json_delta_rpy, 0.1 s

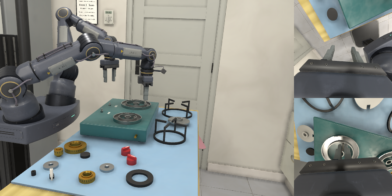R 532 179 979, 0 0 -100, 37 -93 0, 7. L 275 331 1029, 0 0 -100, -47 -88 0, 54. Base. Camera 763 -989 1274, -18 95 -24, 98 20 5

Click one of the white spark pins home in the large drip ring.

{"right": {"position": {"x": -0.5, "y": -0.1, "z": -2.7}, "grip": 0.00}}
